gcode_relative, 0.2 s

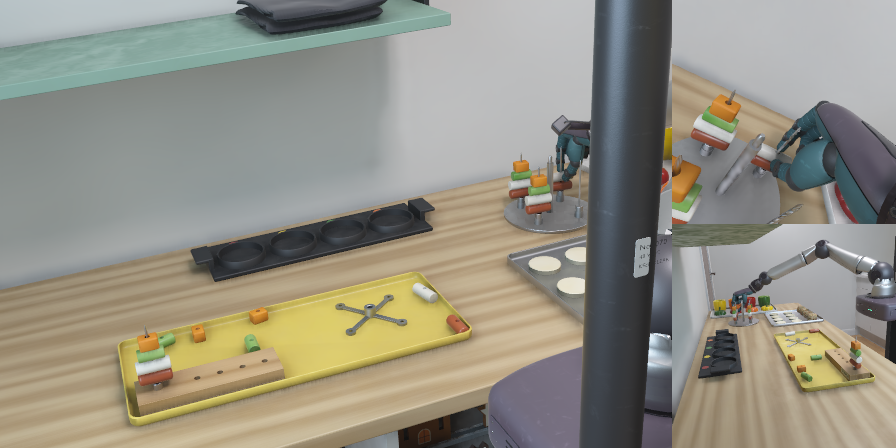R 746 -317 890, 33 6 -94, 93 -17 32, 3, tips 15 34 124, 16 60 125, 7 44 68, -10 41 61, -21 40 55. Base. Camera -553 526 1498, 87 -26 -41, -32 -94 -9

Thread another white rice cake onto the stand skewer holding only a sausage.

G91 G1 X0.0 Y0.0 Z0.0 A0.0 B0.0 C0.0 S8.3
M100 (thumb) -0.1 -4.3 0.1
M100 (index) -0.1 4.1 0.4
